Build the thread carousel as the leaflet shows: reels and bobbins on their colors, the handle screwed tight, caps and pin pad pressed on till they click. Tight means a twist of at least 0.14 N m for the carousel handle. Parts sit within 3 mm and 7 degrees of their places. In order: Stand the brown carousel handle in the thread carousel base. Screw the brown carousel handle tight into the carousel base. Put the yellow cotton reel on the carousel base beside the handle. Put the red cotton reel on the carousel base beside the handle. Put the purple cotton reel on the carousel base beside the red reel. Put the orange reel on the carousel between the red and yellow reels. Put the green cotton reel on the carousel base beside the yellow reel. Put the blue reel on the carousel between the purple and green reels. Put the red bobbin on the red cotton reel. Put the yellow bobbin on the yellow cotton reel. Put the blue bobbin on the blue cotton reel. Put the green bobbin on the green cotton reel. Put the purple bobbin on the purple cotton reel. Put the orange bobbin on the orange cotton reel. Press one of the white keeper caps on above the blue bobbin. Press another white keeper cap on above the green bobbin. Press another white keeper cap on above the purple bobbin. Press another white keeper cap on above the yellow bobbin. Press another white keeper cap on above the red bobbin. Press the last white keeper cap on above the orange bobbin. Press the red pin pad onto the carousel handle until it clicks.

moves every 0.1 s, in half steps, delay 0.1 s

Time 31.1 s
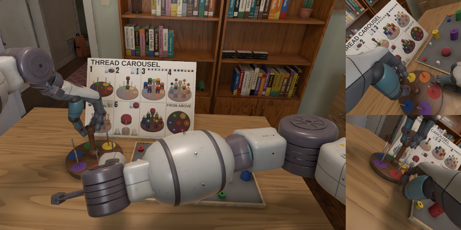C530 R464629369496596528490471595000t544596617i540636650m508550580e580577357 L440598398500600500448500415024t524465653i534421654m509420655e392546269

Ri499492502 L499502501500450500500t500501500i500498500m500498500
L500502500500432500500t499505500i500494500m500494500
L501500501500426500500t499509500i499490500m500491500
L501502501501424501500t498507500i500492500
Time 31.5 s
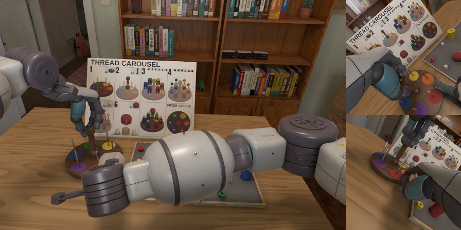C530 R464629369496596528490472595000t544596617i540636649m508550580e580577357 L439598398501600500481500402031t523468653i534417654m509416655e391545266

L500500503501422501500i500496500
L501500501501416501500
L503500503500410500500e524476556
L503500503499402501500
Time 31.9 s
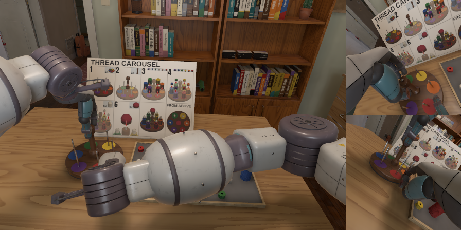C530 R464629369496596528489472595000t544596617i540636649m508550580e580577357 L439598397501600500537500407042t522473653i534410654m509410655e394542272

L502500504500394503500e544466588
Ri500492503 L501504501497386503500
L502502504497384503500e567474612
L502504504496382502500t500497500i500501500m501503499e574474611
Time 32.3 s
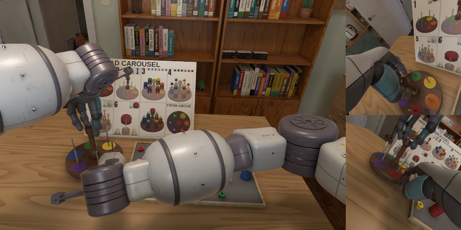C530 R464629369496596528489472595000t544596617i540636649m508550580e580576357 L440598397502600501591499459042t522473653i534410654m509410655e403537290

L502504504494382503500t500493500i500505500m501506499e584452603
L503502503494392503500t500490500i500508500m500510500e582442585
L503496503496434504500t500489500i500511500m500511500e558450552
Ri499492503 Lt500499500i500501500m499500500e529470522
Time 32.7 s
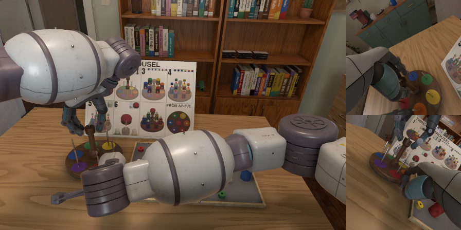C530 R464629369496596528490472595000t544596617i540636649m508550580e580577357 L440598398501600501594499534028t522466653i534416655m509418655e417528306

Lt500496498i500501499m500501498
L497502500t501489496i499502498m500504497
Lt501485496i499506499m500506498
L499502501500512500500t501485496i499505499m500506498
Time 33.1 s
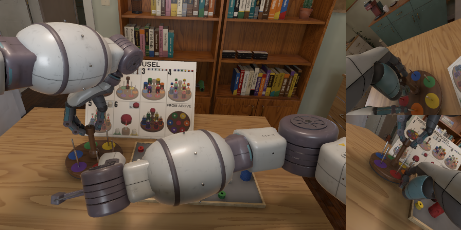C530 R464629369496596528490472595000t544596617i540636650m508550580e580577357 L440598398500600500593500538023t522463652i533420653m509420653e419527307

L497502500500552500500
L496504499500592500500t501486496i499506499m499507498
L496504499500614500500
L496504499501618499500m500507498
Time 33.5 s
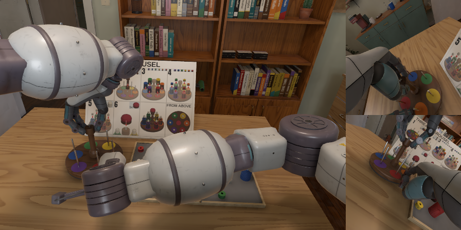C530 R464629369495596528489472595000t544596617i540636650m508550580e580577357 L440598398499600500600501495021t523462652i533421654m508421653e410528296

L496504499501618499500t500485496e421550391
L496504499501616499500
L494504500501610499500
L494504500501602499500e458536416
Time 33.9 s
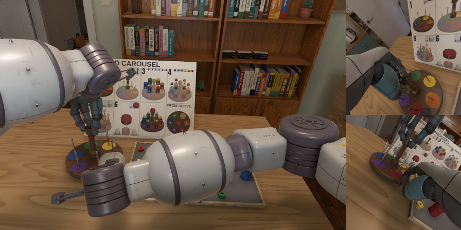C530 R464629369496596528490472595000t544596617i540636650m508550580e580577357 L440598398499600499565500424021t523463653i533422654m509421653e397537277

L494504500503594497500
L494504503501584496500
L494504503500578497500e486516468
L494504503500576497500
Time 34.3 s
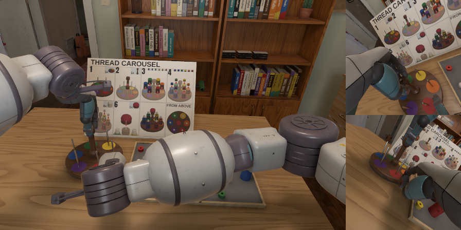C530 R464629369496596528490472595000t544596617i540636650m508550580e580577357 L440598397499600499507499400021t523463653i533422654m509421653e392541267

L494504503500576497500
L494504503500574497500
L496504504500560497500t498485496m500506498e500530514
L497504503500534497500
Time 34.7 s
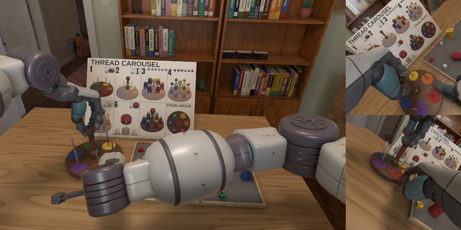C530 R464629369496596528490472595000t544596617i540636650m508550580e580576357 L440598397499600500456499410021t524462653i533421654m509421653e392545268

L497504503
Ri499492503
hold
Lt499492498i500503499m500503499
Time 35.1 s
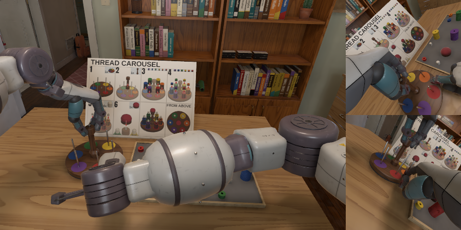C530 R464629369496596528489472595000t544596617i540636650m508550580e580577357 L440598397500600500448500414022t523463653i534421654m509420654e392546269

L497502503t500499500i500501500m500501500
L499502504500498500500t500501500i500499500m500499500
L499502504
L497502503500486500500t500500499i500499500m500499500
L497502503500458500500t500500499i500498500m500498500
L499500501500436500500t500504500i500495500m500495500
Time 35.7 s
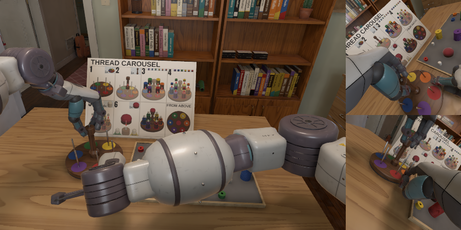C530 R464629369496596528489472595000t544596617i540636650m508550580e580577357 L439598398500600500460500408026t523465653i534419654m509419654e392546268

L503500500500428500500t499509500i500491500m500492500e500482492
L501500501501424501500t498508501i500493500
L501502501501422501500
L501502501501420501500m500498501
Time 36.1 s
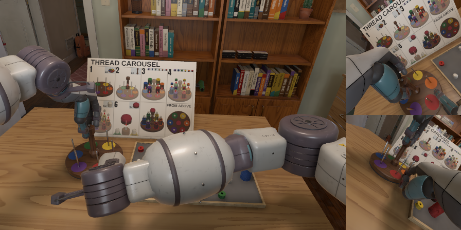C530 R464629369496596528490472595000t544596617i540636650m508550580e580577357 L439598397501600500505500400041t522473653i533411654m509412654e392544267

L501502501501412501500
L500502503500404503500
L503502503499396501500e541472585
L502502504499390501500
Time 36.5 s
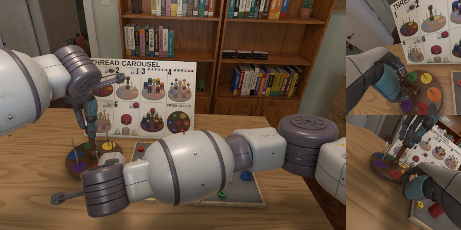C530 R464629369496596528490472595000t544596617i540636650m508550580e580577357 L440598397502600501570499429043t522474653i533411654m509410655e397540279

L502502504497384503500e564470610
L502504504496382502500t500498500m500501500
L503502506494382503500t500494500i500504500m500505500e578470606
L503506503494386503500t500491500i500507500m500508500e585444593
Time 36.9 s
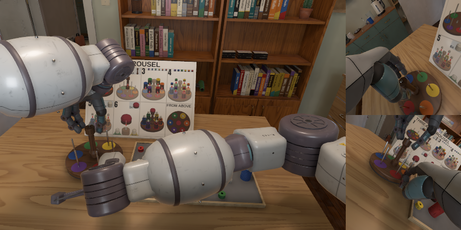C530 R464629369496596528490472595000t544596617i540636650m508550580e580576357 L440598398502600501600498503040t522472654i533411654m509412655e410535299

L503500503496420504500t500489500i500510500m500510500e569436561
Lt500495500i500510500m500505500e538456527
Ri499493502 L497498500t500496500i500505500
Lt500499499i500500499m500502499
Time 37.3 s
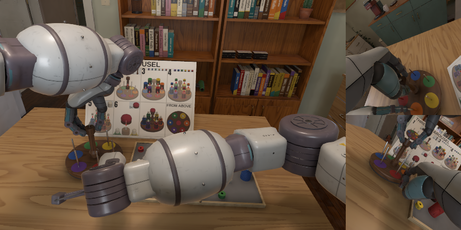C530 R464629369496596528489471595000t544596617i540636650m508550580e580576357 L440598398500600501593500538024t522465654i534422655m509419655e418526307

Lt500491497i500501499m500505498
L500502500500504500500t501490497
L500502500500538500500i500503500
L497502500500582500500t500491498m500505499
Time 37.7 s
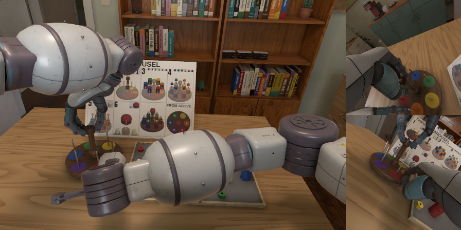C530 R464629369495596528489472595000t544596617i540636649m508550580e580576357 L440598398500600500596500529022t522463653i534421654m509420654e417526305

L497502497500610500500t500489497i499504499m500506498
L499504499501616499500t500487497i499505499
L497504500501618499500t500485496i499505498m499506497e422548394
L496502499501618499500t500483495i499506498m499507497
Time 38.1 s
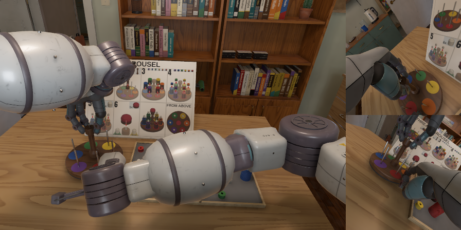C530 R464629369496596528489472595000t544596617i540636649m508550580e580577357 L440598398499600499587500451021t523463653i534422654m509421654e403531288

L496502499501612499500
L494502500501604499500e453534410
Ri500492503 L494502500503596497500t499483495
L496502502501586496500
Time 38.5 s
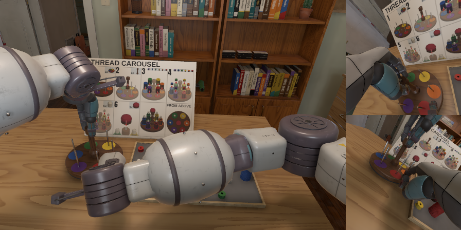C530 R464629369496596528489472595000t544596617i540636649m508550580e580577357 L440598397498600499531500405020t523462653i534422654m508421654e394539271

L494502503501578496500
L494502503500576497500e492512482
L494502503500574497500
Ri499492503 L496502504500574497500
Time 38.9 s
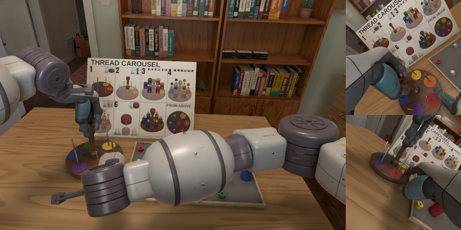C530 R464629369496596528490472595000t544596617i541636649m508550580e580577357 L440598397499600500477499403020t523462653i534422654m508421654e392542267

L496502504501566496500e501532517
L496502504500542497500
Lt499489497i499505499m500505499
L496500504t499497500i500502500m500501500
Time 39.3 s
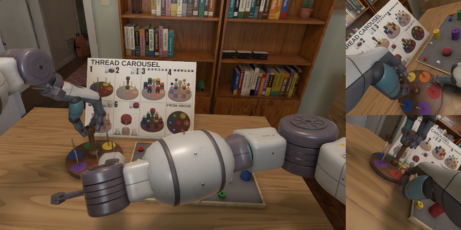C530 R464629369496596528490472595000t544596617i540636650m508550580e580577357 L440598397499600500448500415020t523462653i534422654m508421654e392546269

L496498504t500501500i500499500m500499500
hold
L497500503499492499500t500500499m500499499
L499502501499466499500t500500499i500499500m500498500
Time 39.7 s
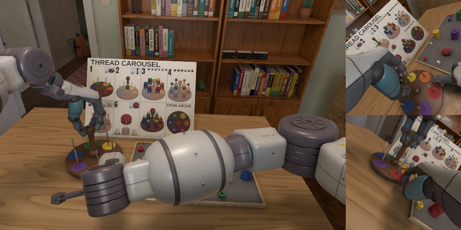C530 R464629369496596528490472595000t544596617i540636650m508550580e580577357 L439598398500600500448500414024t523465653i534420654m508420654e392546269

L500502500500442500500t500503500i500497500m500496500
L501500501501428501500t499508500i499492500m500493501
L501500501501424501500t499509501i499490500m500493501
L501502501501422501500t499506500i500494500
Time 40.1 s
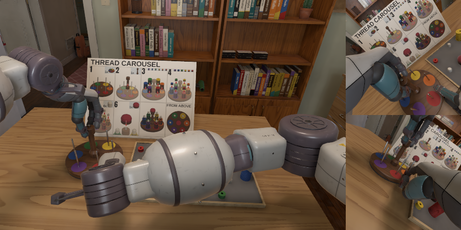C530 R464629369496596528490472595000t544596617i540636650m508550580e580577357 L439598397500600499493499400038t522471653i533413654m508413654e391544267

L501502501501420501500t499502500
Ri499492502 L503500503501414501500m501499500
L502502504500408500500e527474561
L502502504500398500500
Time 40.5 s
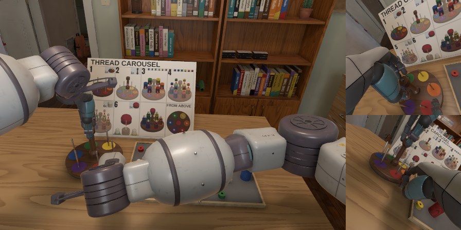C530 R464629369496596528490472595000t544596617i540636649m508550580e580577357 L440598397501600500551499414042t522473653i534410654m509411655e394542274

L502500504499390501500e550468596
L503502503497384503500
L502502504497382503500e569478611
L502504504497382503500t500497500i500503500m500504500e574474605
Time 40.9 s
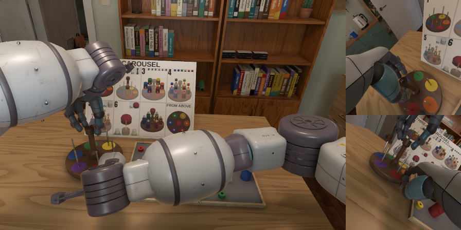C530 R464629369496596528490472595000t544596617i540636649m508550580e580576357 L440598398502600502597498476042t522473653i534411654m509411655e405537293

Ri499491503 L503504503494382503500t500493500i500506500m500508500e587446600
L503500503494408503500t500490500i500509500m500511500e577436575
L500496503496452504500t500489500i500511500m500506499e548452539
Lt500497500i500505500m500501499
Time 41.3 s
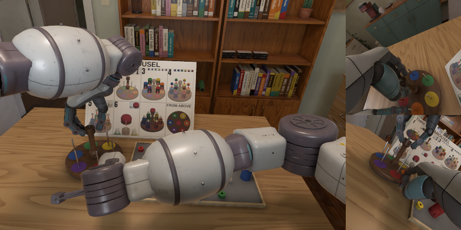C530 R464629369496596528490472595000t544596617i540636649m508550580e580576357 L440598398500600501593499536027t522466653i534418654m509419655e416529305

Ri499491504 L499500499497500500500t500503500i500505500e507490504
Lt500497499i499500500m499504500e504492501
Ri499492504 Lt500489498i499504499m499507499
L500504503500526500500t501486497i499504498m499507498
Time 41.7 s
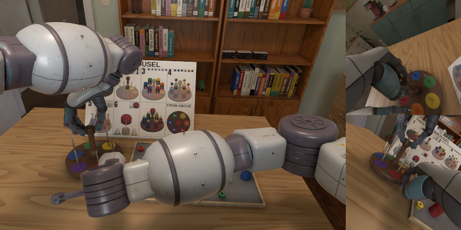C530 R464629369496596528490471595000t544596617i540636650m508550580e580577357 L440598398500600500593500537023t522465653i534422655m509421655e419526307

Ri500493502 L499504501500570500500i499505498
Ri499491502 L499504499501604499500t500487496i499507498m500508497
L499504499501616499500t500486496
Ri499492502 L499504499501618499500t500484496i499508498m500509497e422548399
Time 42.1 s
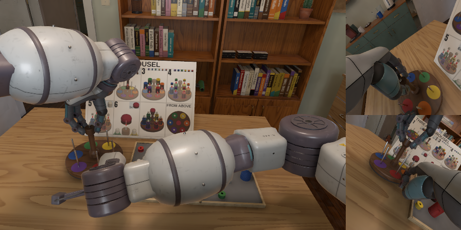C530 R464629369496596528489472595000t544596617i540636650m508550580e580577357 L440598398500600499597500476021t522463653i534423654m509422654e408528294

L497504500501618499500t500483495i499508498m500509497
L496504499501612499500
Ri499493503 L496504499503606497500e452534408
L496504502503598497500
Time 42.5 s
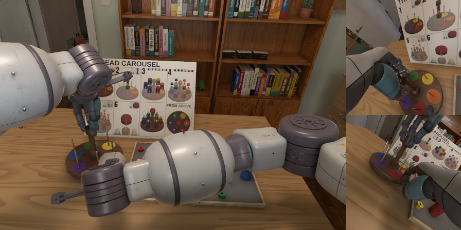C530 R464629369496596528490472595000t544596617i540636649m508550580e580577357 L440598398499600498551499414020t522463653i534423654m509422654e396537275

L496504502503590497500
L496504502503582497500
L496504502500576497500e488516472
L496504502500574497500
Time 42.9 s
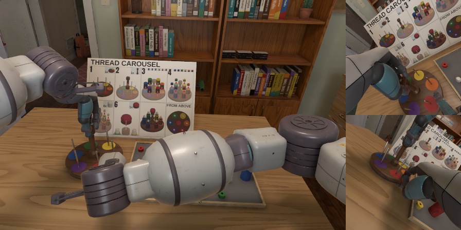C530 R464629369496596528489472595000t544596617i540636650m508550580e580577357 L440598398499600500500500400020t522463653i534423654m509422654e392541268

L494504503500574497500
L494504503500572497500e500530514
L496504504500550497500
hold
